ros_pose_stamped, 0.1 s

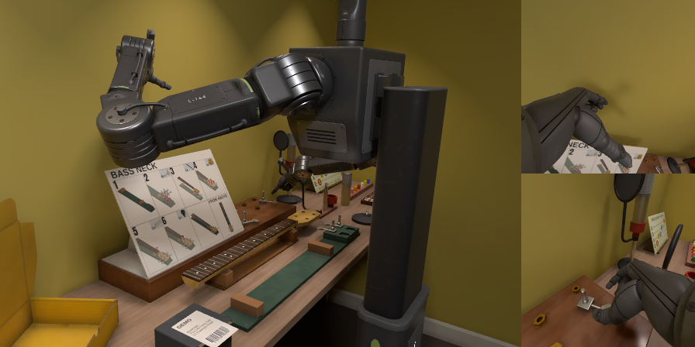R 532 -445 62, 59 26 -77, 40 -92 0, 25, tips 13 13 104, 12 65 105, 5 37 62, -8 34 55, -18 32 50. L 553 144 469, 13 -88 -46, -94 -25 23, 81, tips 13 10 103, 18 -89 104, 3 -89 105, -11 -90 102, -24 -88 86. Base. Camera -350 892 525, 56 -79 -24, -81 -59 3
right_pose: {position: {x: 0.5320, y: -0.4454, z: 0.0617}, orientation: {x: -0.920, y: -0.190, z: -0.335, w: 0.071}}
right_gripper: {position: 0.0250}
right_thumb: {thumb_x: 0.0125, thumb_y: 0.0133, thumb_z: 0.1045}
right_index: {index_x: 0.0123, index_y: 0.0652, index_z: 0.1049}
right_middle: {middle_x: 0.0053, middle_y: 0.0367, middle_z: 0.0622}
right_ring: {ring_x: -0.0080, ring_y: 0.0342, ring_z: 0.0553}
right_little: {little_x: -0.0177, little_y: 0.0323, little_z: 0.0499}
left_pose: {position: {x: 0.5525, y: 0.1437, z: 0.4691}, orientation: {x: 0.712, y: -0.471, z: 0.347, w: 0.389}}
left_gripper: {position: 0.0806}
left_thumb: {thumb_x: 0.0126, thumb_y: 0.0103, thumb_z: 0.1033}
left_index: {index_x: 0.0178, index_y: -0.0890, index_z: 0.1043}
left_middle: {middle_x: 0.0034, middle_y: -0.0895, middle_z: 0.1053}
left_ring: {ring_x: -0.0106, ring_y: -0.0901, ring_z: 0.1021}
left_little: {little_x: -0.0236, little_y: -0.0879, little_z: 0.0858}
base: {forward: 0.0000, left: 0.0000, turn_left: 0.000}

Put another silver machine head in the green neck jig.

right_pose: {position: {x: 0.5531, y: -0.4392, z: 0.0367}, orientation: {x: -0.921, y: -0.188, z: -0.335, w: 0.066}}
right_gripper: {position: 0.0249}
right_thumb: {thumb_x: 0.0123, thumb_y: 0.0131, thumb_z: 0.1045}
right_index: {index_x: 0.0123, index_y: 0.0653, index_z: 0.1049}
right_middle: {middle_x: 0.0053, middle_y: 0.0367, middle_z: 0.0619}
right_ring: {ring_x: -0.0080, ring_y: 0.0342, ring_z: 0.0551}
right_little: {little_x: -0.0175, little_y: 0.0324, little_z: 0.0494}
left_pose: {position: {x: 0.5528, y: 0.1438, z: 0.4689}, orientation: {x: 0.712, y: -0.471, z: 0.348, w: 0.389}}
base: {forward: 0.0001, left: 0.0000, turn_left: 0.000}
